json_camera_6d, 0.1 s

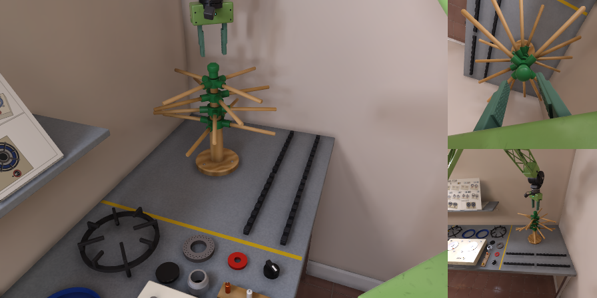R -30 -273 982, 3 84 54, -97 15 -17, 51. Base. Camera 688, -3 -84 -54
{"arm": {"position": [-0.030, -0.273, 0.982], "rotation": [0.227, 0.522, -0.822, -0.973, 0.147, -0.175], "gripper": 0.051}, "base": [0.000, 0.000, 0.000]}

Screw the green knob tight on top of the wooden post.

{"arm": {"position": [-0.032, -0.267, 0.987], "rotation": [0.286, 0.512, -0.810, -0.958, 0.179, -0.225], "gripper": 0.051}, "base": [0.000, 0.000, 0.000]}
